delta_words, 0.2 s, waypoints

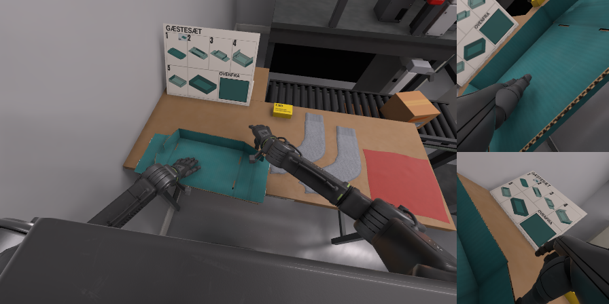R 101 618 437, -10 93 36, -25 -38 89, 60, tips 13 -10 103, 13 89 103, 5 37 63, -9 33 56, -18 33 50. L -158 673 281, -3 100 -9, -29 -9 -95, 25, tips 47 -87 62, 22 -120 81, 3 -129 86, -15 -122 82, -34 -103 71. Base. Head 8 59. Camera 1474, 0 86 52, 100 0 0

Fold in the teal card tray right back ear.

R left 19 up 6 near 21 tipaway 0 open 1t500499500i500500500m500500501r500500500l500500500 L left 1 down 5 near 2 tipnear 2 close 15t500500500i500500500m500514513r500501500 B500500500
